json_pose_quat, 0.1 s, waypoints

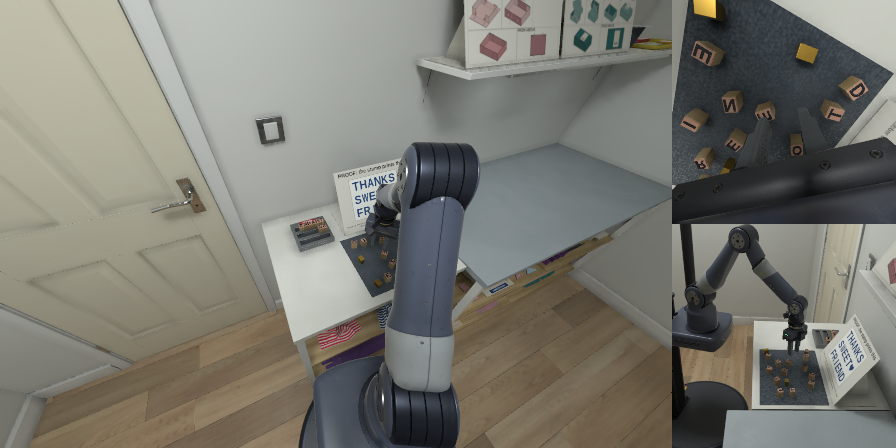R 526 -102 68, 1 0 -100, 55 83 1, 34. Base. Camera 22 140 702, 70 -11 -70, -16 -99 0
{"arm": {"position": [0.526, -0.102, 0.068], "rotation": [0.007, 0.288, 0.958, 0.003], "gripper": 0.034}, "base": [0.000, 0.000, 0.000]}

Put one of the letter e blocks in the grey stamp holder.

{"arm": {"position": [0.517, -0.115, 0.064], "rotation": [0.006, 0.277, 0.961, 0.000]}}
